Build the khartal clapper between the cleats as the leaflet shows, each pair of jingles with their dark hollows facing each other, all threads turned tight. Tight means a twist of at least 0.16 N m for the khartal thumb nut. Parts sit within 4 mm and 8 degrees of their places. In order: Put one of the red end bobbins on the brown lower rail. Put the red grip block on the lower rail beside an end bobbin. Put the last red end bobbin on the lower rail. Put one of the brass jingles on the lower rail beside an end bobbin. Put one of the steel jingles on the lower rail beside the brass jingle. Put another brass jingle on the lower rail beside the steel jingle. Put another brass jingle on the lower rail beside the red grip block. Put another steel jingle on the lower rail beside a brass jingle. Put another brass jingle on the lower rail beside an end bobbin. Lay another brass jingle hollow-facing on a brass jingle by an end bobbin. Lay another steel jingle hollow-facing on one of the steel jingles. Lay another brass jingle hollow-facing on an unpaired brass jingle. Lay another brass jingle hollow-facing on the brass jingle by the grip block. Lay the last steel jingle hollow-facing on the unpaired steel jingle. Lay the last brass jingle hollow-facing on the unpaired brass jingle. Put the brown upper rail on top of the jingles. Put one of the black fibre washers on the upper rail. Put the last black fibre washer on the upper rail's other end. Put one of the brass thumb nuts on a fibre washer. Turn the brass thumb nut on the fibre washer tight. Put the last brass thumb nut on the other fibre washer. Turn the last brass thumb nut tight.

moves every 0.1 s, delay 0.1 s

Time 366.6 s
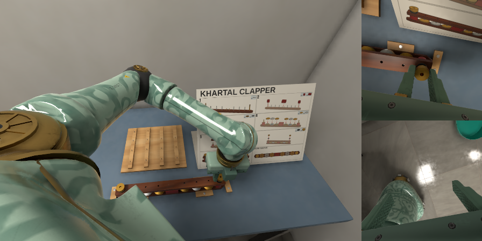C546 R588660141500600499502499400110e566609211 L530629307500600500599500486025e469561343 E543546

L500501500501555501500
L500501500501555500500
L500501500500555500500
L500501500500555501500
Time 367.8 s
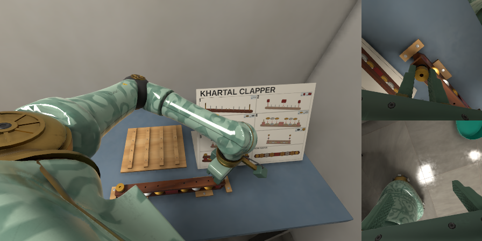C546 R588660141500600499502499400110e566609211 L530629307500600500414500449023e467567341 E543546

L500501499501555501500e499508497
L500501499501555501500
L500501500500554500500
L500501500500555501500
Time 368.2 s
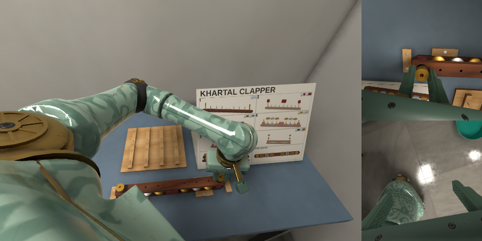C546 R588660141500600499502499400110e566609211 L530629307500600500404500528023e467569340 E543546

L500501499500555501500
L500501499501555500500
L500501499500555500500
L500501499500555501500
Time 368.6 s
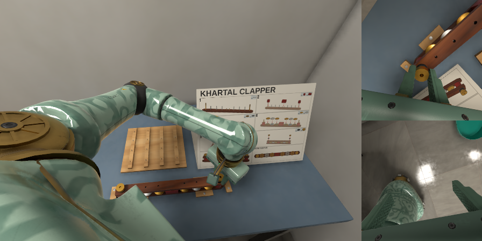C546 R588660141500600499502499400110e566609211 L530629307500600500456500590023e466571340 E543546

L500501499500555500500e498508496
L500501499500555500500
L500501499500554501500
L500501499500555501500
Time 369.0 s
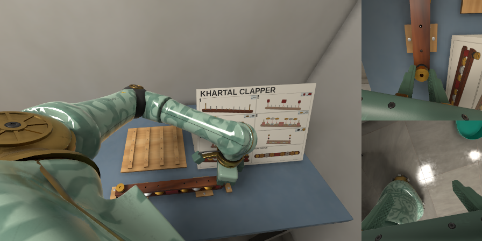C546 R588660141500600499502499400110e566609211 L530629307500600500535500594023e466573339 E543546

L500501499500552500500
L500501499500532500500
hold
L500501499500502500500
